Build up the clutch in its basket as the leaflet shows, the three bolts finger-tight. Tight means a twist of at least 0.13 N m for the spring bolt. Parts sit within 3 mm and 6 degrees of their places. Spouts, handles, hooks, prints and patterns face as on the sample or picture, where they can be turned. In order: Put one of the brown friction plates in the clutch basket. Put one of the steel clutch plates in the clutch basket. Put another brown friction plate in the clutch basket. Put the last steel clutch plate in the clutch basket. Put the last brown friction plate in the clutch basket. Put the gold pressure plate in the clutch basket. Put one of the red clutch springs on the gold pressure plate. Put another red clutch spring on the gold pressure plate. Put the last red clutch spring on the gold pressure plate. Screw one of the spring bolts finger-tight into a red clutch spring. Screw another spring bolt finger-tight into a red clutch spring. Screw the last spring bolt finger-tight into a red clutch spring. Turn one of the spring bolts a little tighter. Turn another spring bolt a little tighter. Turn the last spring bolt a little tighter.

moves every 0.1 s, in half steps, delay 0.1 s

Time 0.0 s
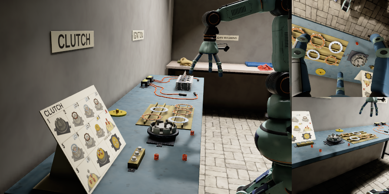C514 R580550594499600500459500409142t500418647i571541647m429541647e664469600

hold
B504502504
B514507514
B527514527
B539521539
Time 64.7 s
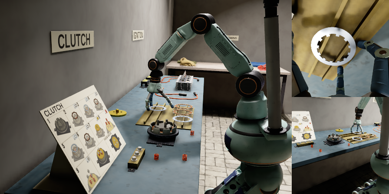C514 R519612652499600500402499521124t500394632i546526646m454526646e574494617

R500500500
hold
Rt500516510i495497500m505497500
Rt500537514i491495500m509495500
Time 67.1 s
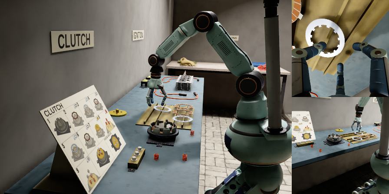C514 R519605652499600500402499521069t500452647i535520646m465520646e577491615

hold
hold
Rt500491500i510505500m490506500
hold
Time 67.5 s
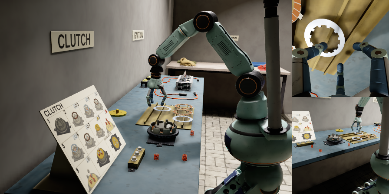C514 R519605652499600500402499521068t500457647i536521647m464521647e577491615

hold
hold
hold
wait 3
R504500501500516500500
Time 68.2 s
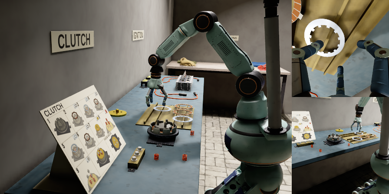C514 R519605652499600500402499521089t500448647i545526647m454526647e577491615

R508500500500532500500
R510500500500538500500
R510500500500538500500
R510498502500538500500
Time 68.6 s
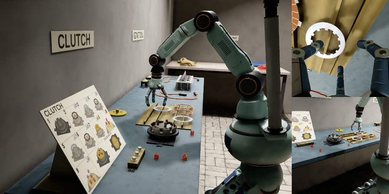C514 R520605652499600501408499539089t500448647i545526647m454526647e578490615

R510498502500538500500
R510500500500538500500
R508500500500538500500
R508500500500538500500
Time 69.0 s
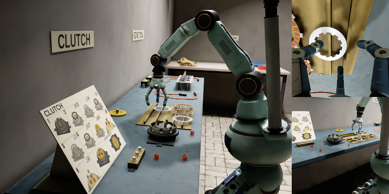C514 R523605652499600501423499564089t500448647i545526647m454526647e579489615

R510500502500538500500
R510500502500536500500
R508500500500536500500
R508500500500538500500
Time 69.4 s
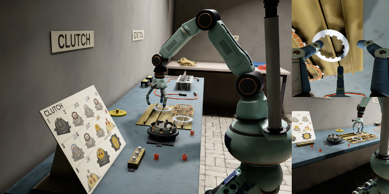C514 R525605652499600501448499585089t500448647i545526647m454526647e580488614

R510500500500536500500
R510500500500536498500
R510498500500538498500
R508498502500538500500
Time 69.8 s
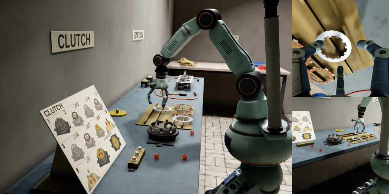C514 R527605652500600501470499596089t500448647i545526647m454526647e581488614

R508500502500536500500
R510500500500536500500
R510500500500538500500
R510500500500538500500
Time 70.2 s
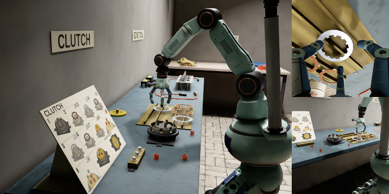C514 R529605653500600501499499600089t500448647i545526647m454526647e582487614

R510500502502536500500
R508500502502536500500
R508500500500536500500
R508500500500534500500
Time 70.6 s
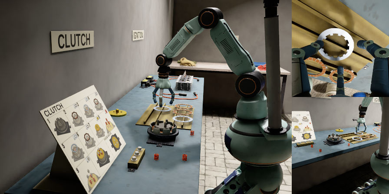C514 R531605653500600502527498596089t500448647i545526647m454526647e583486614

R508500502500532500500
R506500501500526500500
R504500501500518500500
R502500500500510500500
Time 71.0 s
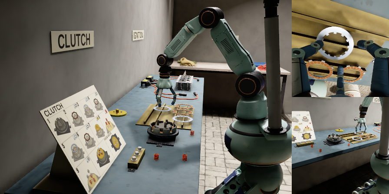C514 R532605653500600501549499587089t500448647i545526647m454526647e584486614

hold
hold
Rt500489500
Rt500490501
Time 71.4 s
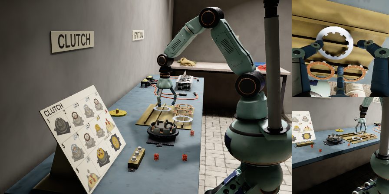C514 R533605653500600501553499585090t500446647i545526647m454526647e584486614

Rt500481498
Rt500479496
Rt500480495
Rt500485496
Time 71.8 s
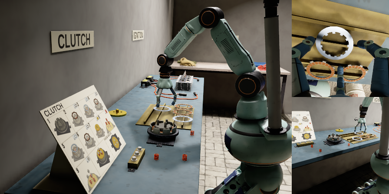C514 R533605653500600501553499585106t500421644i545526647m454526647e584486614

Rt500489497
Rt500491497
Rt500492497
Rt500492497
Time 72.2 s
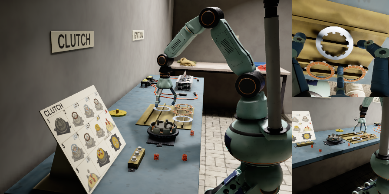C514 R533605653500600501553499585114t500410641i545526647m454526647e584486614

Rt500493497
Rt500494497
Rt500508506
Rt500498499
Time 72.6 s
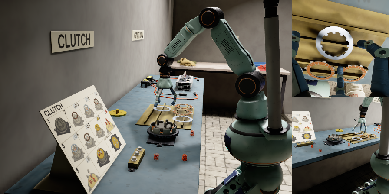C514 R533605653500600501553499585119t500403638i545526647m454526647e584486614

Rt500493496
Rt500488492
Rt500492494
Rt500496497
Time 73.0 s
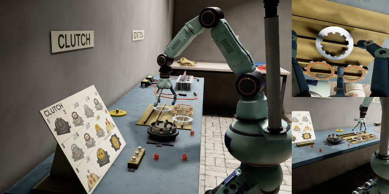C514 R533605653500600501553499585123t500396634i545526647m454526647e584486614

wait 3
Rt500501500
hold
hold
Rt500501501
R500502498
R500518498500498500500
R502534500t500499500
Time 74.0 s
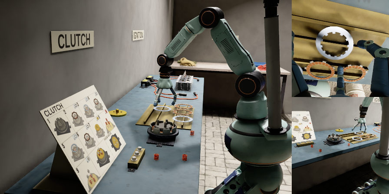C514 R533606653500600501553499585124t500395633i545526647m454526647e583486614

R502536500
R500530500
R500516498
hold
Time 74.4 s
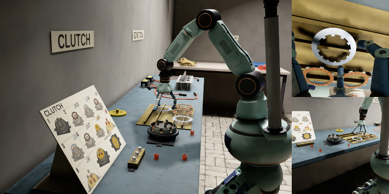C514 R533613653501600501552499585124t500394633i545526647m454526647e580489616

hold
hold
Rt500528513i491495500m509495500
Rt500536514
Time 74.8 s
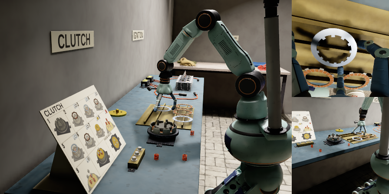C514 R533613653500600501552499585124t500394633i545526647m454526647e580489616

Ri495498500m504497500
Rt500520503i496498500m504498500
Rt500503501i496498499m505496499
Ri493497499m507496499
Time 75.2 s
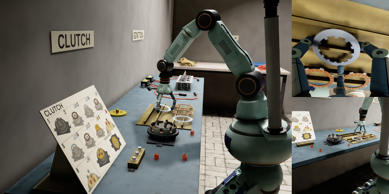C514 R533613653500600501552499585091t500430646i539523647m460524647e580489616

Rt500504500i492495499m508495499
Rt500508500i497498500m503498500
Rt500509500i494496500m506496500
R500502500i494496500m507496500
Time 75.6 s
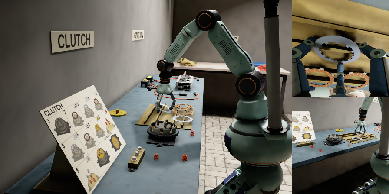C514 R533613653500600501552499585081t500432646i533520646m466520646e580489616

Rm506496500
R500494502500498500500
R500480502
R500470500t500506501i492495499m508497499
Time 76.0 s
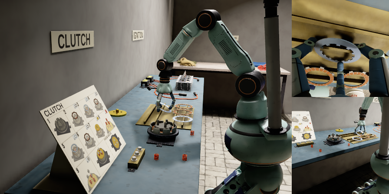C514 R533611653501600501552499586074t500435646i530518646m470517646e580488616

R500466500t500507501i501500500m500500499
R500474500t500506500i505503500m495503500
Rt500505500
hold
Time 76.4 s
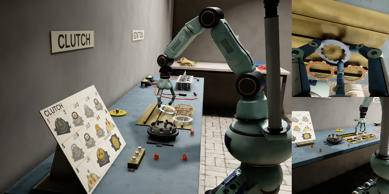C514 R533605653501600501552499586068t500442647i529517646m471517646e583486614

Rt500508500i506503501m494503501
Rt500513500
Ri504502500
Rt500500499i500500499m500500499
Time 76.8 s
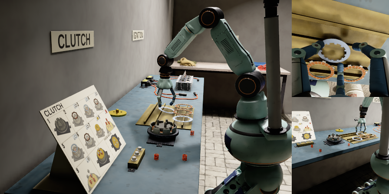C514 R533606653501600501552499586070t500452647i535520647m465520647e584486614

Rt500497499i498499499m502499499
Rt500495500i502501500m499501500
Rt500497500i508504501m492504501
Rt500497500i511506500m489506500
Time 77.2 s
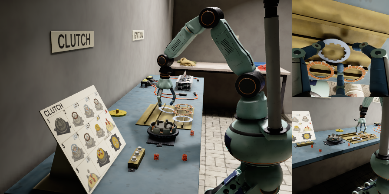C514 R533606653501600501552499586071t500450647i535520646m465521646e584486614

Ri509505500m491505500
hold
Rt500499500
hold
hold
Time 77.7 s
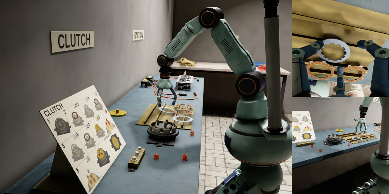C514 R533606653501600501552499586089t500447646i546526646m455526647e584486614

hold
Rt500499500
Rt500494501i505503501m495503501
Rt500484502i514508502m486508502
Rt500479502i521512501m479513501
Rt500480500i520512499m479512499
Rt500485498i513508498
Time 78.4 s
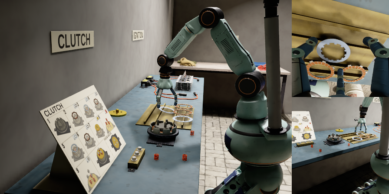C514 R533606653501600501552499586133t500426649i565537648m435538648e584486614

hold
hold
hold
hold
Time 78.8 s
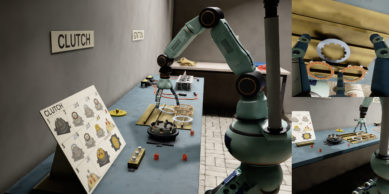C514 R533606653501600501552499586142t500418647i570541647m429541647e584486614

R498500500502486500500t500508500i493496500m507496500
R498500500502470499500t500513500i490494500m510494500
R498500500504464499500t500512500i490494500m509495500
R496500499504466501500t500509499i491495499m509495499
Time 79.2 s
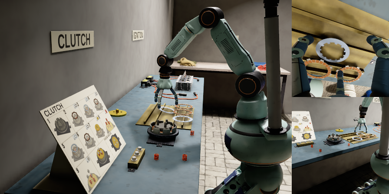C514 R533606653501600503539497592129t500428647i562536647m437536647e583486614

R496498499504466501500t500506500i491495500m509495500
R498500501504466499500t500505500i491494500m509495500
R498500501504466499500t500505500i490494500m510495500
R496500499504464501500t500506500i490494500m509495500
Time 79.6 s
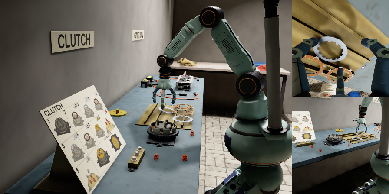C514 R532605653500600506514494599107t500436647i552530647m447530647e584485613

R496500499504464501500t500507500i490495500m509495500
R498500500504466501500t500508500i490494499m510494500
R498498500501466502500t500509500i490494495m510494497
R496498499501466502500t500509500i490494491m510494493
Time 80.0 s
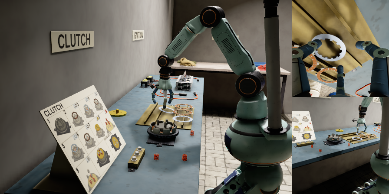C514 R531605653497600509487491599084t500444647i540523646m458524647e584485612

R498500501503466503500t500508500i488493487m510494489
R498500500503466503500t500511496i490494490m510494488
R496500499503466503500t500512492i490495494m510494492
R496500501503466503500t500512489i491495498m510494496
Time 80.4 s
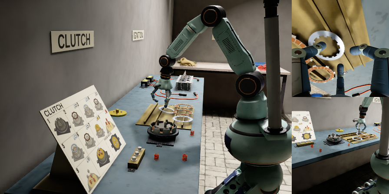C514 R530605653493599509462488592055t500456645i527515634m472516635e585484611

R498500501503466503500t500512490i495497500m509495499
R498500500501466502500t500510493i496497500m505497499
R498500500501466502500t500508497i496498500m504497500
R498500501503466503500t500506499
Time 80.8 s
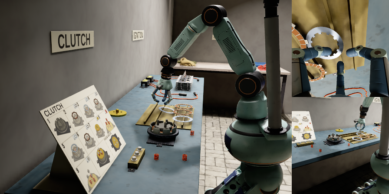C514 R530605653488599509440486578034t500471633i520511633m480511633e586483611

R498500501503466503500t500505500i498499500m502499500
R498500501501466504500t500504500
R498500501501468504500t500504499i499499499m502499499
R498500500501472502500t500506497i494496496m506497496
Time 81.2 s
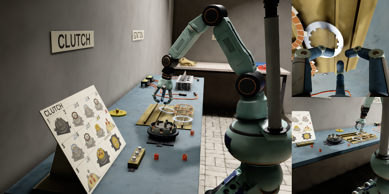C514 R529605653483598507422482560026t500477633i517510633m482510633e587483612

R498500500500478502500t500502499i497498499m503498499
R500500500500484502500t500504498i494497497m506497497
R500500502500490502500t500499502i503502502m497502502
hold
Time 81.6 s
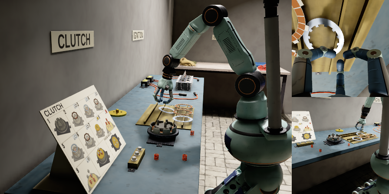C514 R528605653481598505414481547016t500482631i513507630m487507630e587483612

hold
hold
R498514500
R494528499
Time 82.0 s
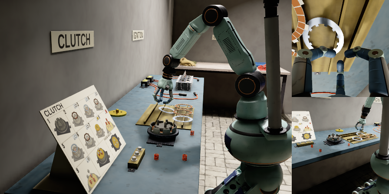C514 R528606653480598504414481547023t500480633i517510632m483510632e587484613

R494532499500502498500
R494530501
R496524501
R498514501
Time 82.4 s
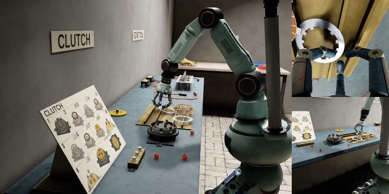C514 R527612653482598505414482547023t500480633i517510632m483510632e583486615

R500506500
R500504500
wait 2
Rt500505501i496498500m504498500
hold
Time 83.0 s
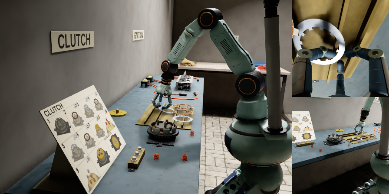C514 R527613653481598505414481547023t500481632i517510632m483510632e582487615

Ri496498500m504497500
Rt500504500i496497500m504497500
Rt500498500i496497500m504497500
Rt500498500i496497500m504497500
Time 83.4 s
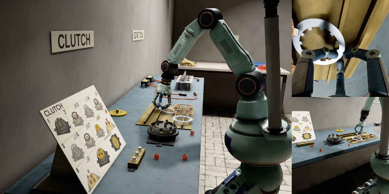C514 R527613653481598505414481547013t500485632i512507633m488508633e582487615

Ri495497499m505497499
Ri495497500m505497500
Ri496497500
Ri496497500m504497500
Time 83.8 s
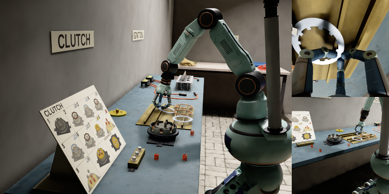C514 R527613654481598505414481547008t500484632i508506633m492506633e582487615

Ri500498499m500498499
Rt500503499i497497497m503497497
Rt500504498i496496496m504496496
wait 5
R502496499
R503488497
R503486495499494496500
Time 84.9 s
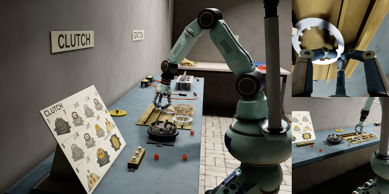C514 R527613653481598505414481547007t500484632i507505633m493506633e583486615

R503490495497488493500
R501496494498486491500
R501500494498484489500
R500500492497482487500
